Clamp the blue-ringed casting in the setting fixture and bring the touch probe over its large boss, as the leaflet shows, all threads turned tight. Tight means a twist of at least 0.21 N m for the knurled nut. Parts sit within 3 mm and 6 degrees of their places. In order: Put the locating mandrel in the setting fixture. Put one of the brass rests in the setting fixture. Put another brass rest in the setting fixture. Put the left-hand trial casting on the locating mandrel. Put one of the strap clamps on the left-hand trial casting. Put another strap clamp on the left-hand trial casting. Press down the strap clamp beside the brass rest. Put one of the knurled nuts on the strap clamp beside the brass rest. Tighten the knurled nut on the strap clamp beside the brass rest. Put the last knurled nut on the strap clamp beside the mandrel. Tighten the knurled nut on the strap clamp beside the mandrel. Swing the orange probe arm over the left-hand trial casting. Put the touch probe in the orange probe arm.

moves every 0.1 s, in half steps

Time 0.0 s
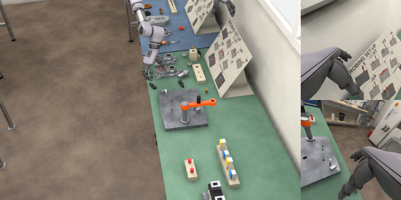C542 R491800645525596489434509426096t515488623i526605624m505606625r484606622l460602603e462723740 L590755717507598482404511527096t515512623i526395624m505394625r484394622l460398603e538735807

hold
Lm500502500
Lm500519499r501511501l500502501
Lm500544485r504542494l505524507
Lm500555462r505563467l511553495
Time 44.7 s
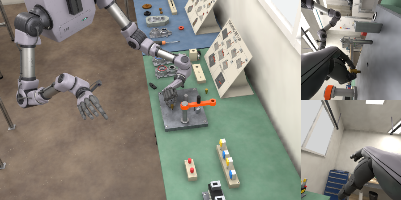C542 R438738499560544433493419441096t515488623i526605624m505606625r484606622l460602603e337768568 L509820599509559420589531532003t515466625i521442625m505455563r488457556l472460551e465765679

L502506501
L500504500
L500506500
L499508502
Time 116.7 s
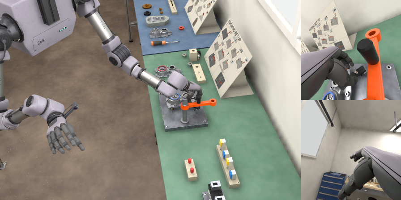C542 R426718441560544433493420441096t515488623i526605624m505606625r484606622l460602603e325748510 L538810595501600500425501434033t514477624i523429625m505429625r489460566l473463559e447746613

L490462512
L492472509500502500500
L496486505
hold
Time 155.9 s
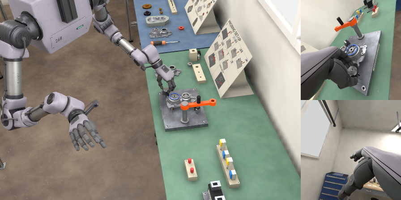C542 R445718443560544433493419441096t515488623i526605624m505606625r484606622l460602603e344748512 L502813625499600500414499551036t515479624i523428625m505428625r489460566l473462559e420740685

L501500498500412497500
L500500500501410498500
L500500497501410498500
L500500497501410498500
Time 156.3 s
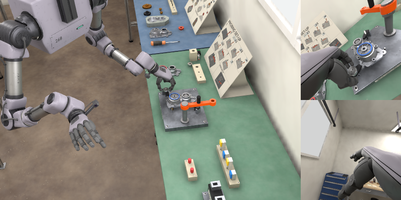C542 R445718443559544433493419441096t515488623i526605624m505606625r484606622l460602603e344748512 L502814625500600499401500487036t515479624i523428625m505428625r489460566l473462559e410748667

L501500498501422498500
L501498498501442498500
L500498500503464500500
L500500500503484500500
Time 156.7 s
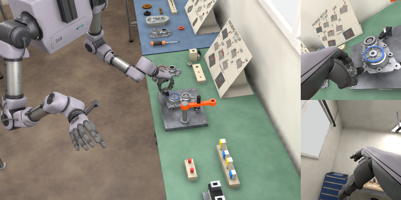C542 R445718443559544433493419441096t515488623i526605624m505606625r484606622l460602603e344748512 L502813625500600500412500452036t515479624i523428625m505428625r489460566l473462559e410752655

hold
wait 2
Lt500496500i500503500m500504500
Lt500495500i500504500m500505500
Li500504500m500505500
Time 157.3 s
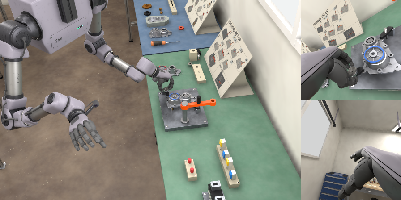C542 R445718443560544433493420441096t515488623i526605624m505606625r484606622l460602603e344748512 L502813625501600500413501452030t515476624i523430625m505431625r489460566l473462559e410753654

Lt500496500i500504500m500505500
Lt500496500i500504500m500505500
Lt500499500i500505500m500505500
Li500501500m500501500
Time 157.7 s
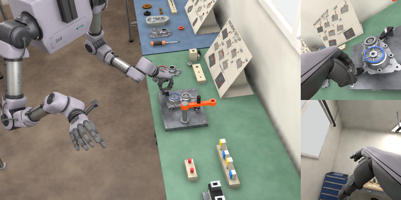C542 R445718443560544433493420441096t515488623i526605624m505606625r484606622l460602603e344748512 L502813625501600500413501452024t514475625i522434626m505436626r489460566l473462559e410753654

Lt502487496i500506498m500506497r500500498l500500499
Lt503474491i499511496m500511494r500500497l500500497
Lt504467488i499516495m500515493
L500500500500524500500t504469489r500500497
L500500500500562500500t504469488i499516495r500500497l500500498
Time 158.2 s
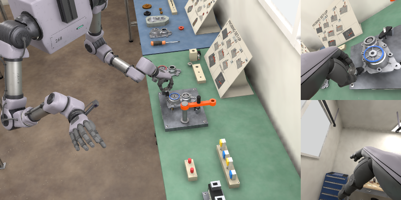C542 R445718443560544433493419441096t515488623i526605624m505606625r484606622l460602603e344748512 L502813625501600500410501457020t514471624i522434625m505437625r489460563l473462556e410752656

L502500501499586502500t504470488l500500498
L500500500500592500500r500500497l500500498
L500500500500594500500l500499498
L500500500499592502500
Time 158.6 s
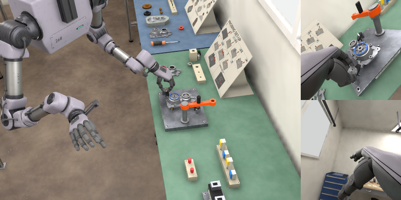C542 R445718443560544433493420441096t515488623i526605624m505606625r484606622l460602603e344748512 L502813625500600501403500523020t514471624i522434625m505437625r489460559l473462554e412745674

L500500500499592502500i499517494r500499497l500499498
L500500500500592500500
L500500500499592502500
L500500500499594502500r500499499l500499499
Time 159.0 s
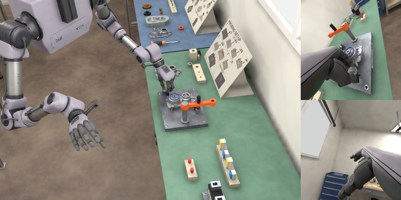C542 R445718443559544433493420441096t515488623i526605624m505606625r484606622l460602603e344748512 L502813625501600501439500579020t514471624i522434625m505437625r488459557l473461552e428736690

L499502502499594502500
L499502502500594503500
L499500502500594503500
L497500500500594503500
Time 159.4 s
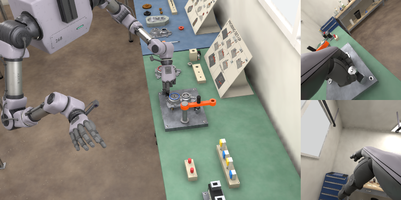C542 R445718443559544433493419441096t515488623i526605624m505606625r484606622l460602603e344748512 L503813625502600500505500600020t515471624i522434625m505437625r488458556l472460551e447731693

L497500500500594503500
L497500500500596503500
L496500502502592501500
L496502502502592501500
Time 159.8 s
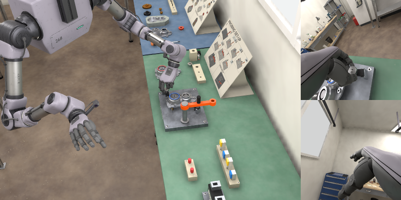C542 R445717443559544433493419441096t515488623i526605624m505606625r484606622l460602603e344748512 L503813625502600499568499573020t516471624i522434625m505438625r488458556l472460551e455739679

L497500503503570503500
L497500503503532503500
Lt498470488r500499500
hold
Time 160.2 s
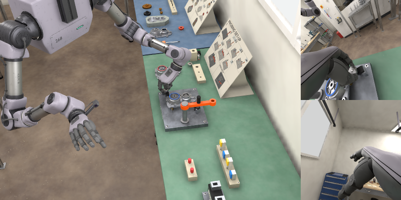C542 R445717443559544433493419441096t515488623i526605624m505606625r484606622l460602603e344748512 L503813624501600499587500549020t519471624i522434625m505438625r488458556l472460551e458744669

L499500502500500500500
hold
Lt496470488m500512495
hold
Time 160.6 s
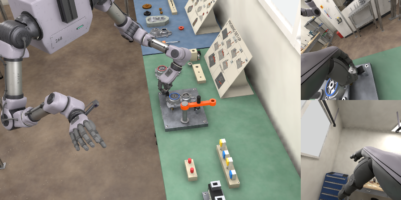C542 R445718443560544433493420441096t515488623i526605624m505606625r484606622l460602603e344748512 L503813624500600499587500549020t519471624i522434625m505438625r488457556l472460551e458744669

hold
L500500500
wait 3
Lt498480493i499512496m500509496
Lt499495499i500503499m500502499
Lt500501500i500499500m500499500
hold
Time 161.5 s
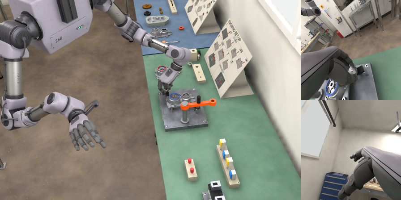C542 R445718443560544433493419441096t515488623i526605624m505606625r484606622l460602603e344748512 L503813624501600499587500549023t517473624i522432625m505437625r488457556l472460551e458744669

Lt499500500m500499500
Lt499500500i500499500m500499500
Lt500503500i500496500m500496500
Lt499506500i501493500m500491500r500501504l500501503
Li500495500m500491500r500501505l500501504
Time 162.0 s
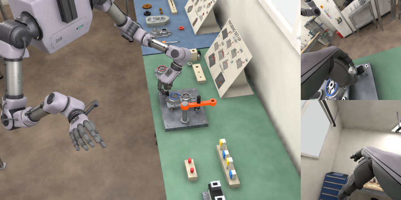C542 R445718443560544433493420441096t515488623i526605624m505606625r484606622l460602603e344748512 L503813624501600499587500549031t516476624i523428625m505432625r488457557l472460552e458744669

Lt499503500i500499500m500495500r500501505l500501505
L500500500500488500500t499500500i500502500r500501505l500501504
L497500503502456501500m500501500r500501504l500501504
L496500505502426501500r500501504
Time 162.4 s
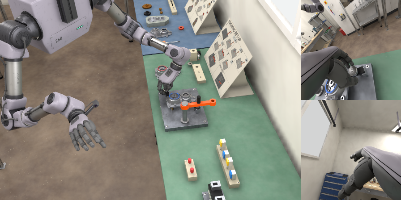C542 R445717443560544433493419441096t515488623i526605624m505606625r484606622l460602603e344748512 L503814624500600500579500561036t515479624i523428625m505427625r489459564l473462558e457742673

L499500504500414500500r500501502
L499500502498412499500
L500500500498412499500
L500498500498412499500
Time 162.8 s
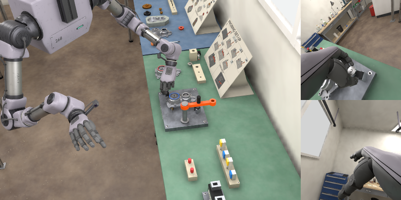C542 R445718443560544433493420441096t515488623i526605624m505606625r484606622l460602603e344748512 L502814625500600501527499596036t515479624i523428625m505428625r489460566l473462559e451733689

L500498500497410497500
L498500499497410497500
L497500497498412499500
L500500497498414499500
